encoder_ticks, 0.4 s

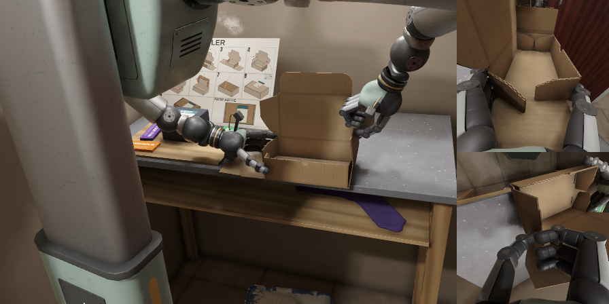R joints 67 72 -90 106 -51 6 29, 479 -294 126, 13 44 -89, -6 90 43, 0, tips 0 0 145, 23 11 109, 0 11 108, -23 11 108. L joints 46 33 -108 83 14 21 137, 438 -70 35, 16 -95 -27, -99 -17 0, 126, tips 0 78 144, 23 -75 146, 0 -75 146, -23 -74 146. Torso joints 839. Base. Camera -510 -555 594, 75 49 -45, 51 -86 -9
2813,2862,1028,3251,1472,2112,2377,0,0,0,145,23,11,109,0,11,108,-23,11,108,2570,2421,821,2998,2203,2289,3603,126,0,78,144,23,-75,146,0,-75,146,-23,-74,146,839,0,0,2048

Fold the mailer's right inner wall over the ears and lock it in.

2813,2862,1028,3251,1472,2113,2376,0,0,1,145,23,11,109,0,11,108,-23,11,109,2570,2423,821,3003,2203,2286,3601,126,0,76,145,23,-75,146,0,-75,146,-23,-73,146,839,0,0,2048
